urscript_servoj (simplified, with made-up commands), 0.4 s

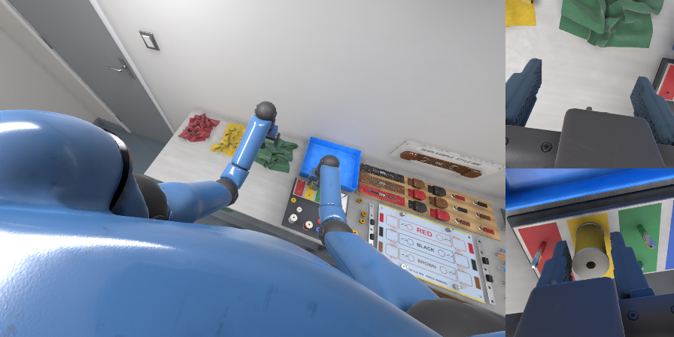R joints -8 22 61 0 -83 8, 553 -152 885, 0 0 -100, 0 -100 0, 42. L joints -8 22 96 -2 -107 8, 587 148 1085, 20 0 -98, 0 -100 0, 94. Torso joints 845. Base. Camera 91 23 1752, 44 17 -88, 36 -93 0
right: servoj([-0.1340, 0.3759, 1.0682, -0.0031, -1.4458, 0.1350])
right: rq_move(141)
left: servoj([-0.1446, 0.3843, 1.6790, -0.0298, -1.8658, 0.1345])
left: rq_move(0)
set_torso([0.845])
set_base([0.000, 0.000, 0.0000])

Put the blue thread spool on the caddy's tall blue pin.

right: servoj([-0.1362, 0.3661, 1.1196, -0.0035, -1.4878, 0.1370])
right: rq_move(128)
left: servoj([-0.1445, 0.3838, 1.6802, -0.0297, -1.8662, 0.1344])
